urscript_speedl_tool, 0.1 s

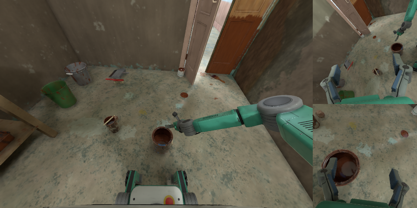R 134 675 410, -20 78 59, 94 -3 35, 116. L -418 62 233, 51 50 70, 59 39 -71, 116. Base. Head 0 48. Camera 1017, 0 75 67, 100 0 0

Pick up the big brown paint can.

speedl(in_tool([-0.096, -0.023, 0.072, -0.24, 0.36, 0.29]), a=5) # right
rq_move(0) # right
speedl(in_tool([0.000, 0.000, 0.000, 0.00, 0.00, 0.00]), a=5) # left
rq_move(0) # left
set_base([0.000, 0.000, 0.00])
set_head([0.00, 0.00])
